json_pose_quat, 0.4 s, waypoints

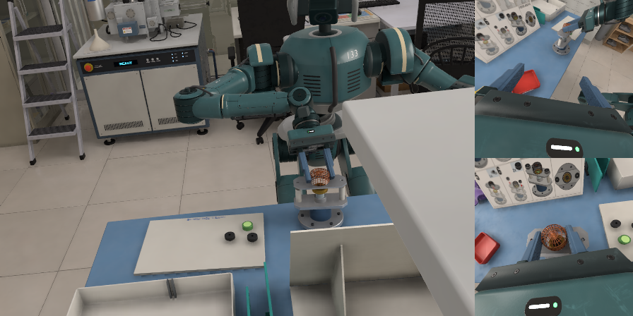R 541 -130 132, 80 5 -60, 6 -100 0, 46. L 463 206 205, 32 -83 -46, -94 -34 -4, 110. Camera 1476 -317 719, -88 0 -48, 6 99 -10
{"right": {"position": [0.541, -0.130, 0.132], "rotation": [0.015, -0.893, -0.027, -0.448], "gripper": 0.046}, "left": {"position": [0.463, 0.206, 0.205], "rotation": [0.284, 0.695, -0.498, 0.433], "gripper": 0.110}}

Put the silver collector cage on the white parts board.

{"right": {"position": [0.562, -0.189, 0.148], "rotation": [-0.003, -0.894, 0.007, -0.449], "gripper": 0.041}}
